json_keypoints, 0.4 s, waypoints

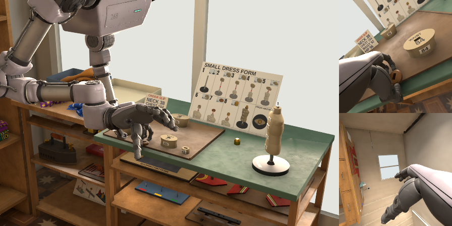R 381 -297 401, 80 -52 -32, 58 49 65, 96, tips 15 -12 123, 26 105 124, 5 106 125, -16 106 122, -40 102 103. L -80 331 5, 1 1 -100, 12 -99 -1, 21, tips 15 -22 108, 23 -72 108, 5 -44 72, -11 -40 64, -27 -38 58. Base. Camera 937 -1163 896, -47 80 -38, 86 52 2
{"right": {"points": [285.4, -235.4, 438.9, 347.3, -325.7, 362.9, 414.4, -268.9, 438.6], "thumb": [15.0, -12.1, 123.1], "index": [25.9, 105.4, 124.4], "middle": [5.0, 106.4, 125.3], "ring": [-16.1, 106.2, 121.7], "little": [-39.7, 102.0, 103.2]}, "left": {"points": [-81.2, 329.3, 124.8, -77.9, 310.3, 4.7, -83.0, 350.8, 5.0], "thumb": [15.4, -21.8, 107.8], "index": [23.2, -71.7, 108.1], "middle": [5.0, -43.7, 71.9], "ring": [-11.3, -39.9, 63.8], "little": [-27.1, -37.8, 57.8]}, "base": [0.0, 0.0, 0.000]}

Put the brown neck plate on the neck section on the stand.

{"right": {"points": [285.5, -235.8, 439.5, 347.2, -326.1, 363.3, 414.5, -269.3, 438.8], "thumb": [15.0, -12.0, 123.1], "ring": [-16.1, 106.2, 121.8]}, "left": {"points": [-81.1, 328.7, 133.3, -79.0, 316.3, 13.3, -82.2, 342.0, 13.4], "thumb": [16.4, -27.8, 106.8], "index": [23.2, -65.7, 107.1], "middle": [5.0, -43.7, 67.3], "ring": [-11.3, -39.9, 60.8], "little": [-27.1, -37.8, 54.3]}, "base": [0.1, 0.1, 0.000]}
